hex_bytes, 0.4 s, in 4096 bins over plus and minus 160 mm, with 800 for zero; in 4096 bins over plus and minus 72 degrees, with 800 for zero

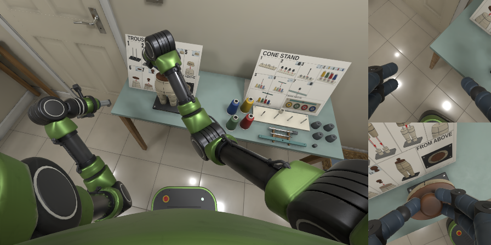R -92 558 548, 19 94 29, 85 -1 -52, 19, tips 0 -18 144, 12 15 145, -12 20 146. L -374 605 377, -21 87 45, 91 1 42, 82, tips 0 50 145, 12 -49 146, -12 -49 147. Base. Camera 1595, 0 89 46, 100 0 0

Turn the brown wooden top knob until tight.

8037FD7FD7AD8068EDC8480075482A80088781D8008B08278008008008008008005A1800800800800800800800800800800800800
